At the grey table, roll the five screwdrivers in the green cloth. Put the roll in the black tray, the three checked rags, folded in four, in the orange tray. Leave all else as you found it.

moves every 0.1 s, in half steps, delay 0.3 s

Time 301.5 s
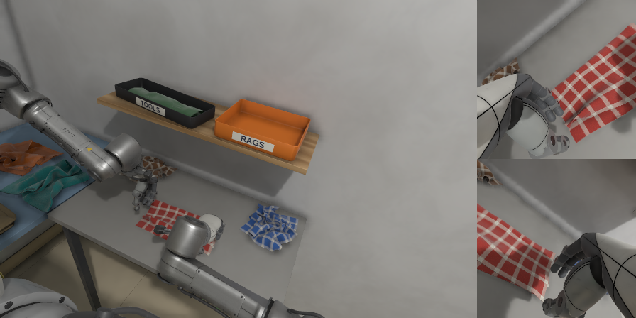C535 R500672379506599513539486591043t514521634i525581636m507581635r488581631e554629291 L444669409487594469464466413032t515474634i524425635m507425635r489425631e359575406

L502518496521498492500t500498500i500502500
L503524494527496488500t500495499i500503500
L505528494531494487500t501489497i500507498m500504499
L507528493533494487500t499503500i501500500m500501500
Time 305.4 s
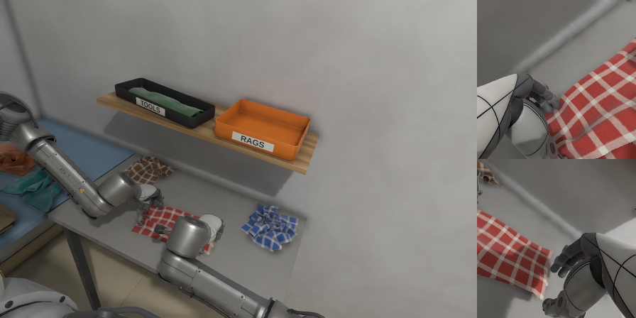C535 R500672379506599513538486591043t514521634i525581636m507581635r488581631e554629291 L448685414501600502466503406079t510502632i525407635m507407635r489407632e360596404

L497500494t502473495m499511498r500507500
L497500494t500490498i500509499m500512500r500508500
L497498494t498503501m500509501r500510500
L497498494t497507502i501502501m500506501r500511500
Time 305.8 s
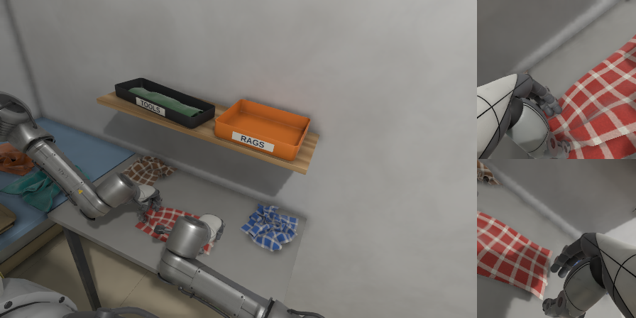C535 R500672379506599513538486591043t514521634i525581636m507581635r488581631e554629291 L448685413501600502466503406029t516467632i524427634m506418634r489414632e360597403

Lt498506502m500504500r500511500
Lt498505501i501500501m500503500r500510500
Lt499504501
Lt499503501i500500501r500504500
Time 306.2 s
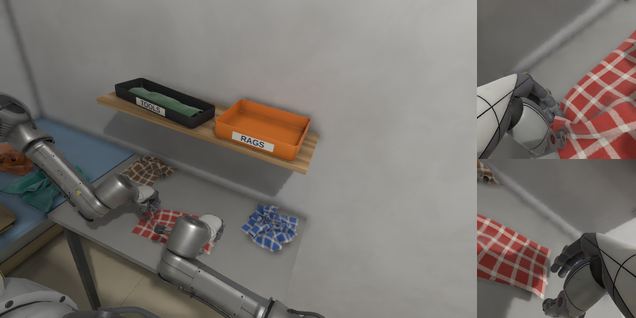C535 R500672379506599513538486591043t514521634i525581636m507581635r488581631e554629291 L447685412501600502466503406021t516467632i524432634m506428634r489426632e359597403

Lr500502500
Lt499502501m500501501r500502500
hold
Lm500502500r500502500
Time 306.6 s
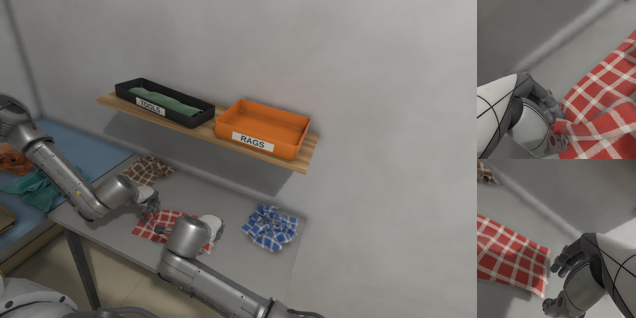C535 R500672379506599513538486591043t514521634i525581636m507581635r488581631e554629291 L447685412501600503466503406025t515473634i525432635m506431635r489436632e359597403

L498494498t500499500i500501500
L498488498r500502500
L498482500m500501500e502484504
L496478500500502500500e500482504
L488472499500504500500e488478503
L476468502500506500500m500501500e472470502
